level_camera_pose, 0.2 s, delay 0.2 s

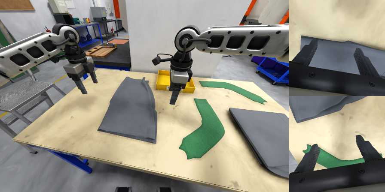R 119 267 313, -2 100 0, 16 1 99, 79. L -261 268 379, 1 100 0, 17 0 99, 79. Base. Head 0 41. Camera 430, 0 66 75, 100 0 0
R530567328498600500516501599079 L435567345501600500517500599079 B500500500 E500500

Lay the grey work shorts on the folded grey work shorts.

R522573337494600501518500598079 L443573352500600500518500598079
